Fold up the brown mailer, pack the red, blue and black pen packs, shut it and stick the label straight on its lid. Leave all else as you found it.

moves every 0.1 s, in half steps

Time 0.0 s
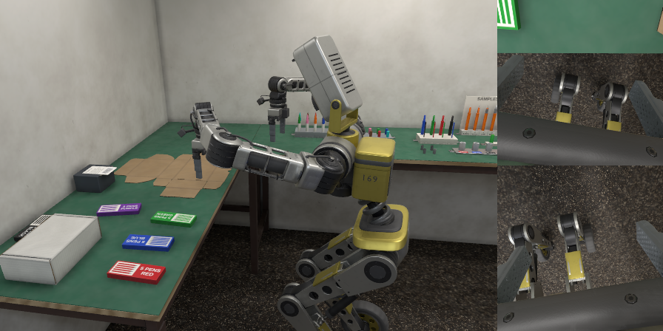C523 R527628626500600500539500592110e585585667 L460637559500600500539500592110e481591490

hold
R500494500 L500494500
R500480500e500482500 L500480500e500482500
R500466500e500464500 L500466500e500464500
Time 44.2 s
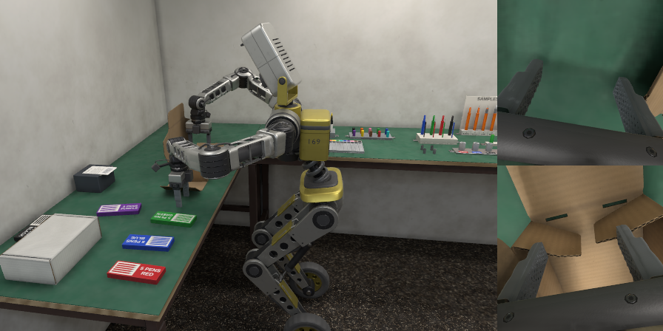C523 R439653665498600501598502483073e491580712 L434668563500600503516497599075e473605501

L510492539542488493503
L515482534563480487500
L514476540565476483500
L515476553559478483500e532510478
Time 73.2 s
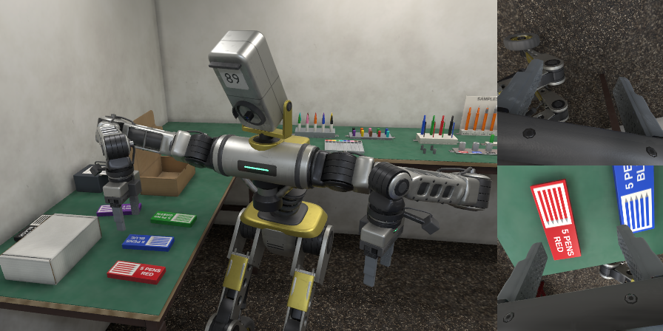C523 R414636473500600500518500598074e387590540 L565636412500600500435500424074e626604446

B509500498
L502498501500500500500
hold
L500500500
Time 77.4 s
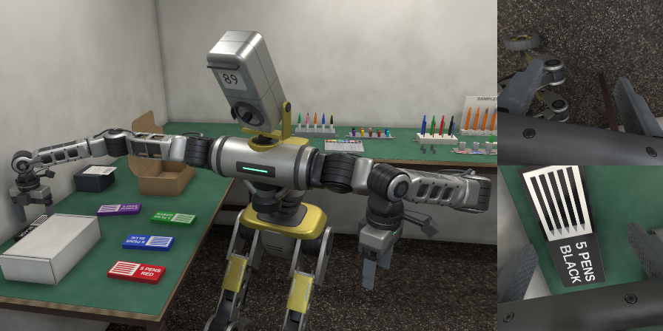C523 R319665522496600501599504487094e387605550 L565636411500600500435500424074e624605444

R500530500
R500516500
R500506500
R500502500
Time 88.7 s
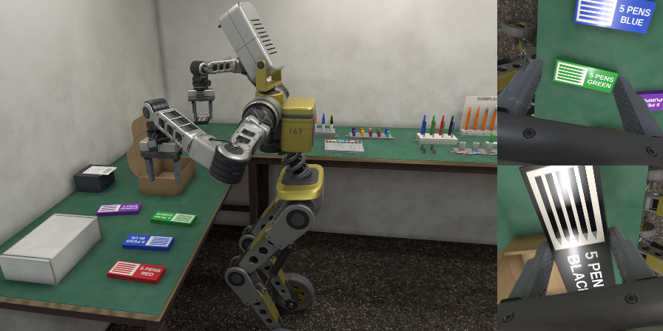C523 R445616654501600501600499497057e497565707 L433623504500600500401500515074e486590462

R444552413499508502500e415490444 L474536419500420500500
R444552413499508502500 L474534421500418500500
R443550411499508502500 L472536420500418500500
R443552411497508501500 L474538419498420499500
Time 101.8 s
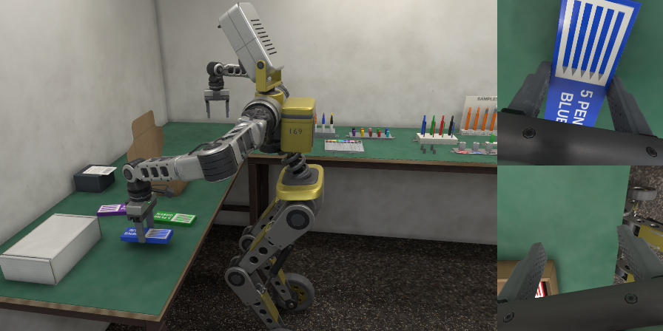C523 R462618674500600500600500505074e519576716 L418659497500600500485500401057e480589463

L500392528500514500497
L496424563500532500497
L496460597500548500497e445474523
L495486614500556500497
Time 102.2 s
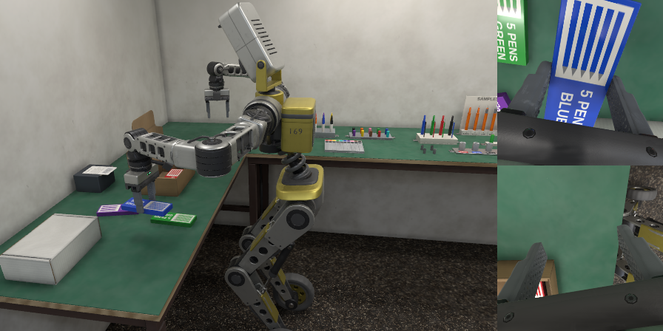C523 R462618674500600500600500505074e519576716 L417643510500600500463500407057e474586465

L494496618500558500497
L496502619501556498497
R494498498497500501462 L496502619500554500497
R466484489485504500500 L496500619502550501497e420476565
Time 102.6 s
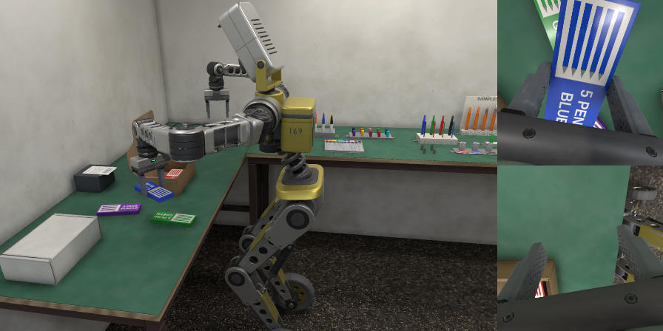C523 R461618674500600499600500505066e519576716 L417642535500600499428499431057e457581476

R435470479470506501500 L496500619503546499497e423472575
R421464473465506501500 L492500617500542500500
R419462472463508500500 L494500618500542500497
R419462472462508502500 L496500617502542501500
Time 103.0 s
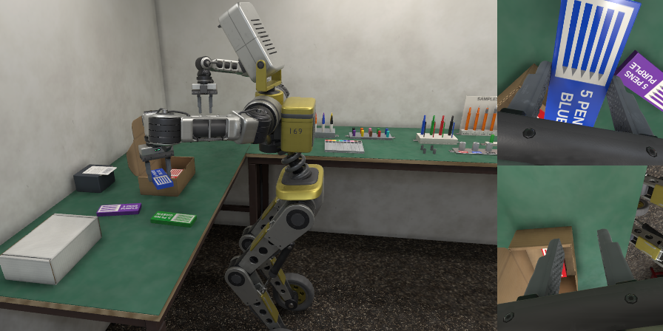C523 R445611669499597475600501499036e509573714 L416643561500600499409500459057e440576495

R420462474464508503500 L496500617502542501497
R420462474464508503500 L494500618502542501497
R418462474462508502500 L494500618502542501497
R418460474462508502500e448496475 L495502616500540500497e473500610
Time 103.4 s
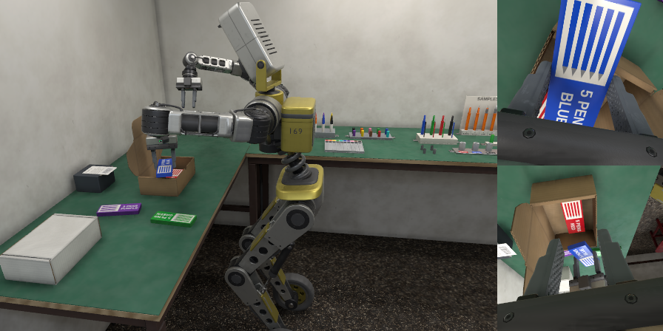C523 R427602664495586449600502493036e498572710 L416643587500600500401500490057e431577518

R420460474464508503500 L494508612500540500497e482506609
R420460474464508503500 L495536593502534501497e489524592
R419462472462508502500 L496566569502524501497
R422474463458508503500 L497572535502512501500
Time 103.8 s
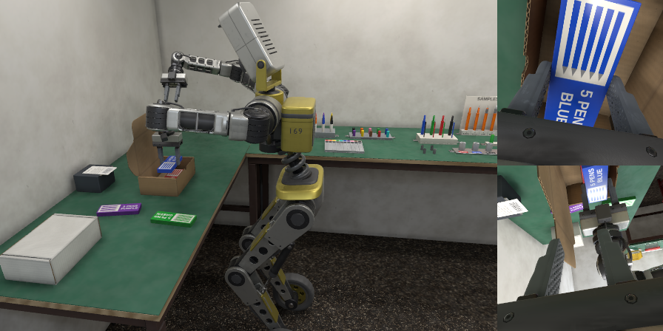C523 R409594658490569428599501487036e485573703 L416651608500600500401500515057e428581539

R431492453455508504500 L496562509
R452518442457506504500 L497544497
R474540440464502505500 L499526497500500500500
R490542451473502504500 L498510499
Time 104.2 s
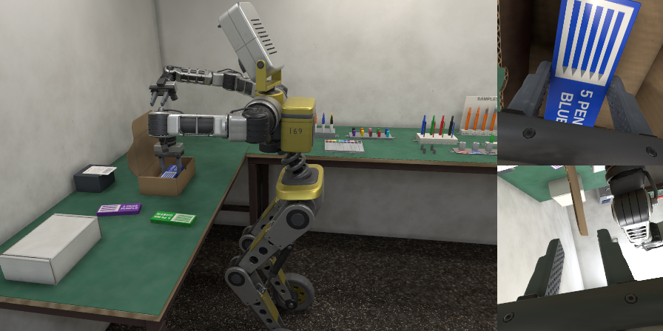C523 R398597646486543411599499484036e477583699 L415661609500600500401500517057e428587541

R494532465480502503500
R499516482488500502500
hold
hold
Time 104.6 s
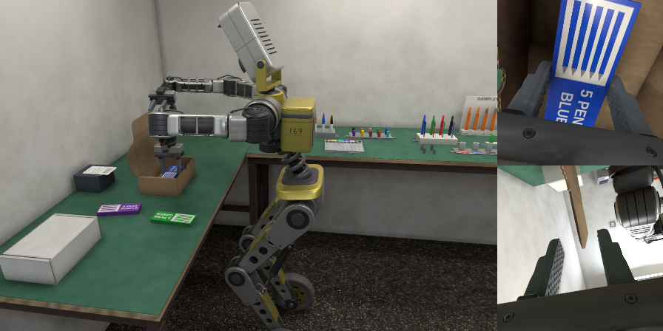C523 R397601642485534407599499483036e477588699 L415661609500600500401500517057e428587541

hold
R494512472501502498496 L500502500
R488520448501502498480
R492516456 L500504500
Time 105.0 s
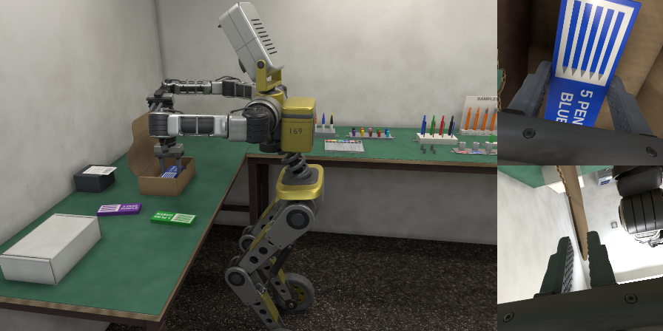C523 R396603635484534407598498483016e476589698 L415661609500600500401500517057e428587541

R497506481500500500484 L500506500
R499502497499500502500
R498502499500500504500
R500502500502500512500e508498507
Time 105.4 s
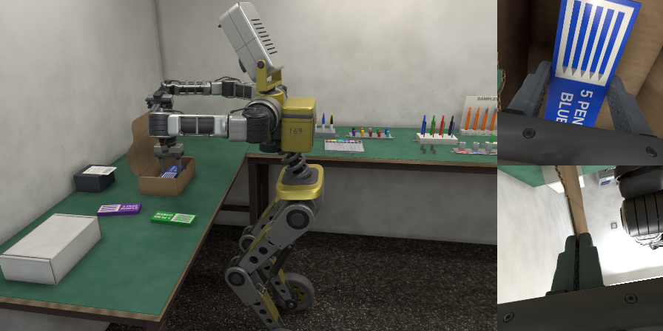C523 R396604634484534408599501483002e475589697 L415661609500600500401500517057e428587541

R500504500503500520500
R500506500505500536500
R500510500507500552500
R500514500510500562500
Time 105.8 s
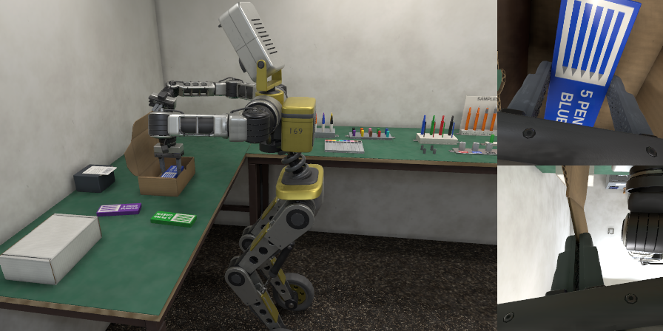C523 R396604634474533409594531484002e479591701 L415661609500600500401500517057e428587541

R498518499510500566500
R496524500511500569500e531536519
R496528500510500571500e528538516
R494530500511500569500e523550507
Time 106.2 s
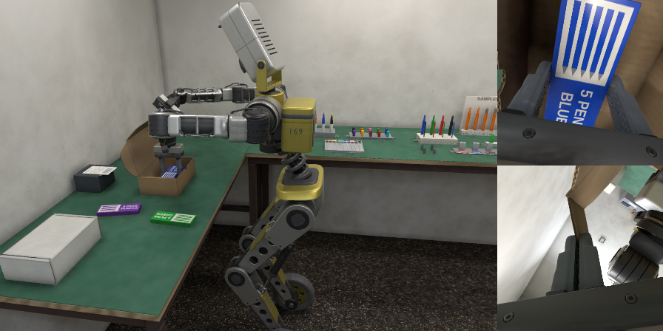C523 R396608634458522412565575488002e486598705 L415661609500600500401500517057e428588541

R494532500512500567500e520560499
R498534499511500569500e521564496
R503532499510500571500e522570489
R503528499511500558500e517568483
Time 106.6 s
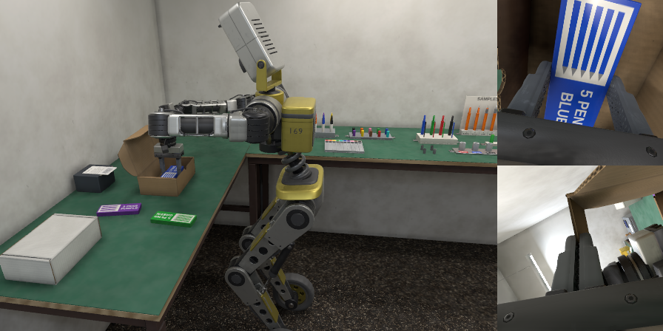C523 R396614634451506413519598496002e491612704 L415661609500600500401500517057e428587541

R501520498508500540534e511560478 L500506500500500500515
R504508500503500514500e508530490 L500504500
R509496504498500488500 L500500500
R519480512495500464500
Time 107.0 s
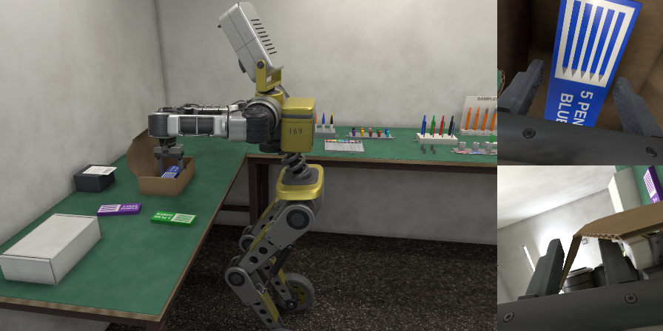C523 R398614634451505413515599497036e493619702 L415661610500600500401500517072e428588541

R528470522494502446500 L501488498
R537464536498510441500 L504452495
R541466544503518443500 L507414488502502501500
R526478543510522442500 L505406461506502500500
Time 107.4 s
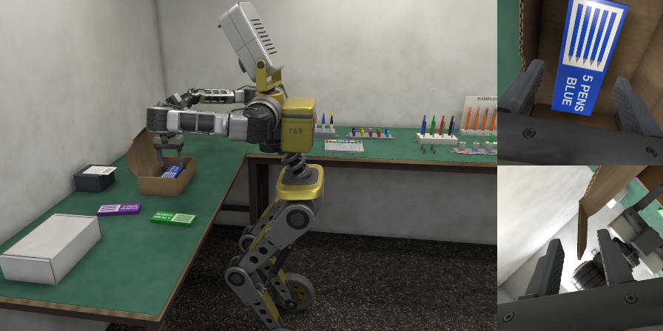C523 R406607642449526418554584492036e500603711 L416648607500600501402499517072e428582538

R507494537516520439500 L497420432510500497500
R492504531519518441500 L489436414512500496500
R484510528519516441500 L488444407514500497464
R481514527520516439500 L485446408514500497500
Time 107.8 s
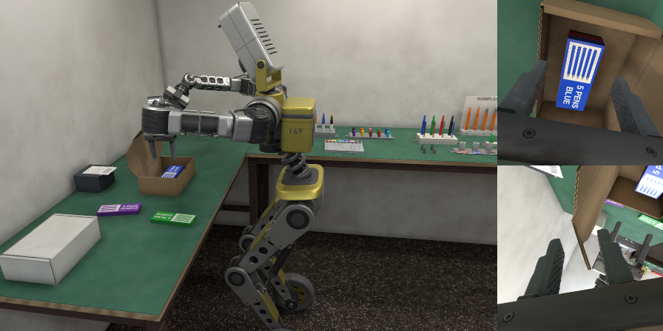C523 R404608649458558430585553492036e496590711 L414634588501599512401499517052e431576516

R479516526522516440500 L475446412515500495500e537490407
R481518527524514441500e434448454 L455442430516500493500
R482518523523514442500e430452444 L434438450516500493500
R481522516527514444500 L418438467516500493500
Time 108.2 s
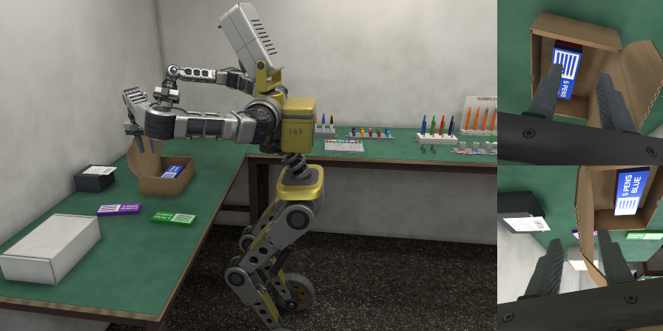C523 R400612654483582445598512487036e481580702 L402621575506597524402502517036e437575501

R484528507531512450500 L412442478516498493500
R490530492530508469500 L412456489514498493500
R495530481527502487500 L422476497514500493500
R499518487517500496500 L454510507
